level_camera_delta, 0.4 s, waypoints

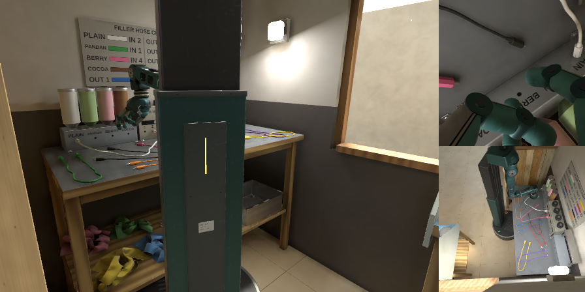R -406 198 1061, -58 81 9, -79 -59 14, 35, tips 0 29 107, 21 12 152, -21 12 152. Base. Camera 298, 0 25 97, 100 -1 0

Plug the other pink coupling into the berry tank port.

R607507526501449496499t500500500i500500499m500500499
